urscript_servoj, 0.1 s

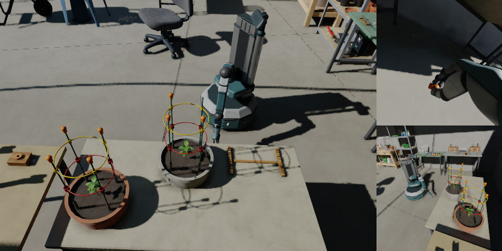R joints -46 56 106 -27 22, 451 441 211, -5 27 -96, 87 48 9, 10, tips 15 34 124, 24 57 125, 6 61 126. Torso joints 85. Base. Camera 1425 1562 1911, -37 -60 -71, -86 51 2
servoj([-0.8005, 0.9855, 1.8581, -0.4794, 0.3771])
rq_move(227)
set_thumb([0.015, 0.034, 0.124])
set_index([0.024, 0.057, 0.125])
set_middle([0.006, 0.061, 0.126])
set_torso([0.085])
set_base([0.000, 0.000, 0.0000])

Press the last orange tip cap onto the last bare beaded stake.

servoj([-0.7940, 0.8492, 1.9085, -0.4219, 0.2390])
rq_move(255)
set_thumb([0.016, 0.048, 0.120])
set_index([0.023, 0.052, 0.124])
set_middle([0.006, 0.052, 0.122])
set_base([0.000, 0.000, -0.0002])
